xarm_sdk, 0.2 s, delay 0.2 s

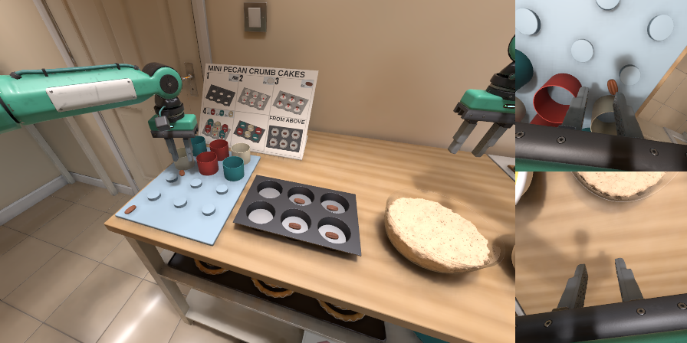R 521 -483 1014, 0 0 -100, 32 95 0, 36. L 639 207 924, -1 0 -100, 3 100 0, 33. Base. Head -1 38. Camera 141 -3 1255, 79 -2 -62, -2 -100 0
right.set_servo_cartesian([520.5, -482.7, 1013.8, -180.0, 0.2, 161.2])
right.set_gripper_position(277)
left.set_servo_cartesian([639.2, 206.9, 924.1, -179.8, -0.5, 178.4])
left.set_gripper_position(253)
base.move(0.0, 0.0, 0.0)
head.move(-1.2, 37.9)

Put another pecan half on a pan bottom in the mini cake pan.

right.set_servo_cartesian([520.4, -482.9, 1013.5, -180.0, 0.2, 161.2])
left.set_servo_cartesian([652.1, 227.7, 920.2, -180.2, -0.2, 173.2])
